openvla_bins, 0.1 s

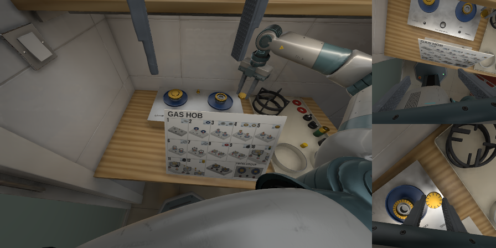R 306 -160 663, 1 60 80, 65 61 -46, 43. L 19 -103 190, 1 60 80, 96 -22 16, 128. Base. Camera 586, 0 -60 -80

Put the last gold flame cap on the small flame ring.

113 127 134 128 128 128 59 128 128 128 128 128 128 255 128 128 128
